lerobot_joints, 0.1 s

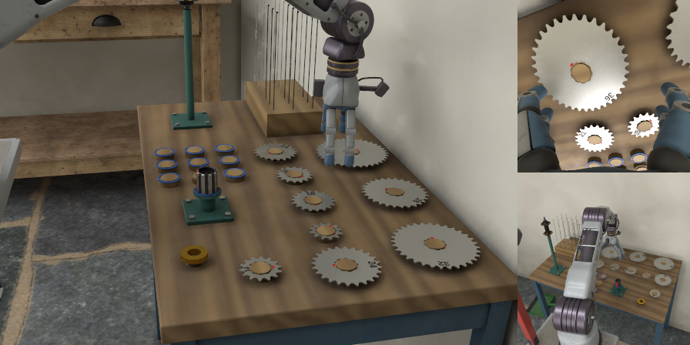R joints -13 59 64 0 58 118, 1011 161 38, -1 0 -100, -27 -96 0, 126, tips 19 -87 138, 18 87 139, -18 87 139, -18 -87 139. Torso joints 320. Base. Camera 599 -937 519, 20 88 -42, 98 -22 1
{"j1.pos": -12.9, "j2.pos": 59.5, "j3.pos": 63.7, "j4.pos": 0.0, "j5.pos": 57.5, "j6.pos": 118.4, "grip.pos": 100, "thumb_x.pos": 18.7, "thumb_y.pos": -86.9, "thumb_z.pos": 138.2, "index_x.pos": 18.4, "index_y.pos": 86.8, "index_z.pos": 138.7, "middle_x.pos": -18.4, "middle_y.pos": 86.9, "middle_z.pos": 138.6, "ring_x.pos": -18.4, "ring_y.pos": -86.8, "ring_z.pos": 138.6, "t1.pos": 320.1, "forward.pos": 0.0, "left.pos": 0.0, "turn_left.pos": 0.0}

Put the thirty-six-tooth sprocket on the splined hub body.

{"j1.pos": -13.8, "j2.pos": 65.7, "j3.pos": 50.7, "j4.pos": 0.0, "j5.pos": 63.6, "j6.pos": 136.7, "grip.pos": 100, "thumb_x.pos": 18.7, "thumb_y.pos": -86.9, "thumb_z.pos": 138.2, "index_x.pos": 18.4, "index_y.pos": 87.3, "index_z.pos": 138.4, "middle_x.pos": -18.4, "middle_y.pos": 86.9, "middle_z.pos": 138.7, "ring_x.pos": -18.4, "ring_y.pos": -86.9, "ring_z.pos": 138.6, "t1.pos": 320.1, "forward.pos": 0.0, "left.pos": -0.2, "turn_left.pos": 0.0}
